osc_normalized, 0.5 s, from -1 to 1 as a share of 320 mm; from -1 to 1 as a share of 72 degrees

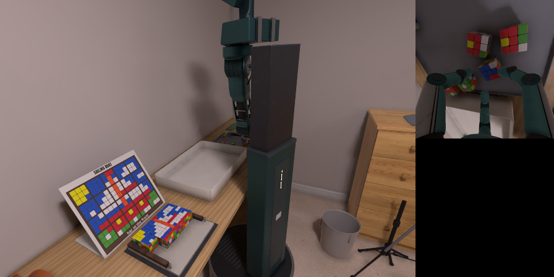R 309 -339 861, 24 13 -96, -93 33 -18, 56, tips 0 -36 152, 32 19 153, -31 18 152. Base. Camera -584 768 1443, 71 -60 -38, -66 -75 -7

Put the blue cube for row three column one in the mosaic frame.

[0.001, 0.001, -0.092, 0.000, 0.000, 0.000, 0.23, 0.000, 0.000, 0.000, 0.000, 0.000, 0.000, 0.000, 0.000, 0.000, 0.000, 0.000, 0.000]
